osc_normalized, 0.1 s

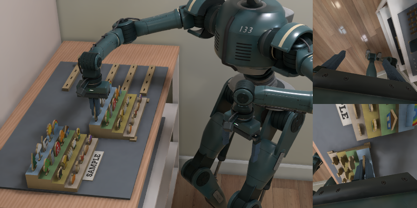R 566 -241 103, -1 -1 -100, 67 -75 0, 4. L 369 282 130, 0 0 -100, 0 -100 0, 110. Base. Camera 1393 1149 1129, -53 -66 -53, -77 64 -2

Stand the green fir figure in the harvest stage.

[0.000, 0.000, -0.012, 0.000, 0.000, 0.000, 1.00, 0.000, 0.000, 0.000, 0.000, 0.000, 0.000, -1.00, 0.000, 0.000, 0.000]
